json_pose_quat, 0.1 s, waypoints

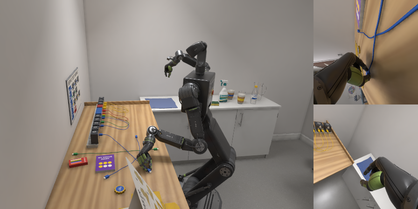R 370 -376 330, 5 4 -100, 86 -51 2, 7, tips 15 31 125, 15 63 125, 7 44 74, -10 40 66, -21 39 59. L 162 530 13, -60 46 -65, -57 -82 -5, 2, tips 15 -34 124, 16 -57 125, 6 -44 69, -10 -40 61, -21 -40 55. Base. Camera -242 1488 781, 33 -88 -35, -93 -36 3
{"right": {"position": [0.370, -0.376, 0.330], "rotation": [0.005, -0.869, -0.495, -0.029], "gripper": 0.007, "thumb": [0.015, 0.031, 0.125], "index": [0.015, 0.063, 0.125], "middle": [0.007, 0.044, 0.074], "ring": [-0.010, 0.040, 0.066], "little": [-0.021, 0.039, 0.059]}, "left": {"position": [0.162, 0.530, 0.013], "rotation": [0.145, -0.870, 0.263, 0.391], "gripper": 0.002, "thumb": [0.015, -0.034, 0.124], "index": [0.016, -0.057, 0.125], "middle": [0.006, -0.044, 0.069], "ring": [-0.010, -0.040, 0.061], "little": [-0.021, -0.040, 0.055]}, "base": [0.000, 0.000, 0.000]}

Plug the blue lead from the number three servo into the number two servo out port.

{"right": {"position": [0.371, -0.376, 0.330], "rotation": [0.004, -0.870, -0.492, -0.028], "gripper": 0.006, "middle": [0.006, 0.043, 0.073]}, "left": {"position": [0.162, 0.531, 0.013], "rotation": [0.145, -0.870, 0.266, 0.389], "gripper": 0.000, "thumb": [0.016, -0.045, 0.121], "index": [0.017, -0.048, 0.122], "middle": [0.006, -0.044, 0.066], "ring": [-0.010, -0.040, 0.058], "little": [-0.021, -0.041, 0.053]}}
